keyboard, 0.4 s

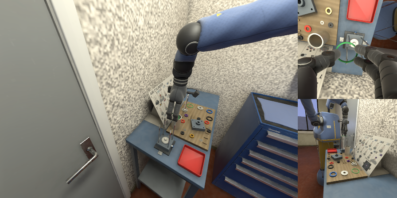R 135 379 424, 0 100 0, -47 0 -88, 29, tips 0 -26 177, 15 25 178, -15 26 178. Base. Camera 620, 0 55 83, 100 0 0

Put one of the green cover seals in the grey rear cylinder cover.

> a29 f15 s23 e4 x15
